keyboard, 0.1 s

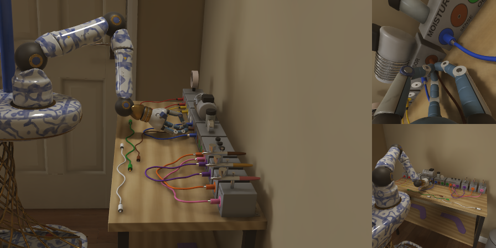R 36 622 1618, 94 33 11, -33 95 -3, 0, tips 0 -5 142, 8 4 145, -8 7 145. Base. Camera 660, 2 35 94, 100 -6 0

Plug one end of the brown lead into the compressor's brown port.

> d1 z21
